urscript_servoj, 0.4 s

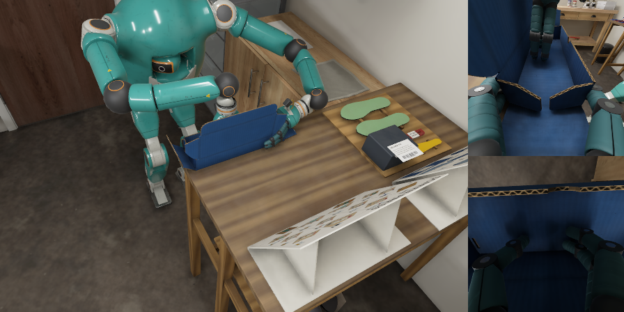R joints 112 34 -66 82 82 -96 -17, 554 11 880, 11 0 -99, 3 100 1, 52, tips 0 -34 145, 12 37 146, -12 33 147. L joints 66 65 -36 83 141 -68 8, 543 147 884, -4 -95 -31, -100 5 0, 107, tips 0 63 148, 12 -64 150, -12 -59 150. Torso joints 378. Base. Camera 1221 -404 1716, -56 37 -74, 49 87 7
servoj([1.9495, 0.5952, -1.1453, 1.4369, 1.4257, -1.6681, -0.2927]) # right
rq_move(150) # right
set_thumb([0.000, -0.034, 0.145]) # right
set_index([0.012, 0.037, 0.146]) # right
set_middle([-0.012, 0.033, 0.147]) # right
servoj([1.1496, 1.1328, -0.6256, 1.4541, 2.4665, -1.1789, 0.1422]) # left
rq_move(39) # left
set_thumb([0.000, 0.063, 0.148]) # left
set_index([0.012, -0.064, 0.150]) # left
set_middle([-0.012, -0.059, 0.150]) # left
set_torso([0.378])
set_base([0.000, 0.000, 0.0000])

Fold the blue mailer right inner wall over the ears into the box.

servoj([1.9470, 0.5855, -1.1635, 1.4261, 1.4136, -1.6742, -0.2935]) # right
rq_move(177) # right
set_thumb([0.000, -0.023, 0.144]) # right
set_index([0.012, 0.030, 0.147]) # right
set_middle([-0.012, 0.024, 0.146]) # right
servoj([1.1546, 1.1259, -0.6285, 1.4441, 2.4626, -1.1807, 0.1392]) # left
rq_move(81) # left
set_thumb([0.000, 0.035, 0.148]) # left
set_index([0.012, -0.044, 0.151]) # left
set_middle([-0.012, -0.037, 0.150]) # left
set_base([0.000, 0.000, -0.0002])
